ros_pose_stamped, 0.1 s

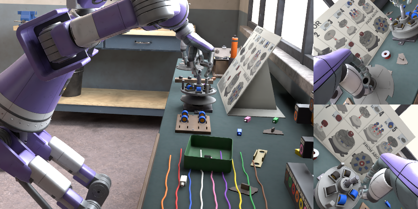R 507 -2 131, 2 -14 -99, 99 14 0, 8, tips 15 30 124, 15 64 125, 7 43 68, -10 42 61. L 474 308 113, 0 0 -100, -87 50 0, 16, tips 15 -30 124, 23 -61 126, 7 -61 125, -10 -43 55. Base. Camera 448 -1292 400, -7 96 -29, 100 7 2
right_pose: {position: {x: 0.5071, y: -0.0022, z: 0.1312}, orientation: {x: 0.652, y: 0.755, z: -0.047, w: 0.052}}
right_gripper: {position: 0.0083}
right_thumb: {thumb_x: 0.0153, thumb_y: 0.0301, thumb_z: 0.1244}
right_index: {index_x: 0.0151, index_y: 0.0638, index_z: 0.1253}
right_middle: {middle_x: 0.0070, middle_y: 0.0431, middle_z: 0.0682}
right_ring: {ring_x: -0.0100, ring_y: 0.0418, ring_z: 0.0611}
left_pose: {position: {x: 0.4737, y: 0.3081, z: 0.1127}, orientation: {x: 0.500, y: -0.866, z: -0.001, w: 0.001}}
left_gripper: {position: 0.0161}
left_thumb: {thumb_x: 0.0154, thumb_y: -0.0299, thumb_z: 0.1242}
left_index: {index_x: 0.0233, index_y: -0.0610, index_z: 0.1256}
left_middle: {middle_x: 0.0066, middle_y: -0.0609, middle_z: 0.1251}
left_ring: {ring_x: -0.0100, ring_y: -0.0432, ring_z: 0.0554}
base: {forward: 0.0000, left: 0.0000, turn_left: 0.000}

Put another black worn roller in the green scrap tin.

right_pose: {position: {x: 0.5176, y: 0.0026, z: 0.1322}, orientation: {x: 0.489, y: 0.870, z: -0.036, w: 0.061}}
right_thumb: {thumb_x: 0.0154, thumb_y: 0.0301, thumb_z: 0.1244}
right_index: {index_x: 0.0149, index_y: 0.0635, index_z: 0.1252}
right_middle: {middle_x: 0.0059, middle_y: 0.0420, middle_z: 0.0714}
right_ring: {ring_x: -0.0100, ring_y: 0.0412, ring_z: 0.0648}
left_pose: {position: {x: 0.4734, y: 0.3074, z: 0.1140}, orientation: {x: 0.500, y: -0.866, z: -0.001, w: 0.000}}
left_gripper: {position: 0.0012}
left_thumb: {thumb_x: 0.0165, thumb_y: -0.0492, thumb_z: 0.1181}
left_index: {index_x: 0.0220, index_y: -0.0526, index_z: 0.1221}
left_middle: {middle_x: 0.0056, middle_y: -0.0490, middle_z: 0.1193}
left_ring: {ring_x: -0.0100, ring_y: -0.0432, ring_z: 0.0553}
base: {forward: 0.0001, left: -0.0002, turn_left: 0.000}
